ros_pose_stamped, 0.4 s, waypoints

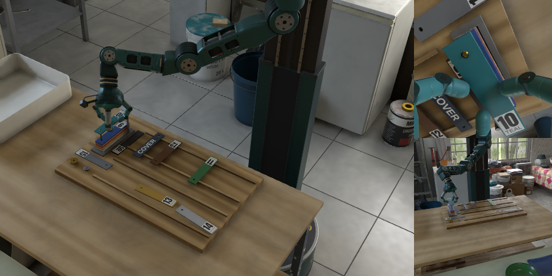R 431 -452 106, -1 1 -100, -90 -43 1, 39, tips 0 -26 136, 26 15 136, -23 14 136. Base. Camera 1661 518 1326, -69 -34 -64, -46 89 3
pose: {position: {x: 0.4311, y: -0.4522, z: 0.1062}, orientation: {x: -0.847, y: 0.532, z: 0.008, w: 0.001}}
gripper: {position: 0.0393}
thumb: {thumb_x: 0.0000, thumb_y: -0.0264, thumb_z: 0.1365}
index: {index_x: 0.0263, index_y: 0.0152, index_z: 0.1362}
middle: {middle_x: -0.0234, middle_y: 0.0135, middle_z: 0.1357}
base: {forward: 0.0000, left: 0.0000, turn_left: 0.000}

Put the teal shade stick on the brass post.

pose: {position: {x: 0.4310, y: -0.4520, z: 0.1023}, orientation: {x: -0.844, y: 0.536, z: 0.001, w: 0.001}}
gripper: {position: 0.0238}
thumb: {thumb_x: 0.0000, thumb_y: -0.0245, thumb_z: 0.1361}
index: {index_x: 0.0203, index_y: 0.0132, index_z: 0.1332}
middle: {middle_x: -0.0224, middle_y: 0.0145, middle_z: 0.1357}
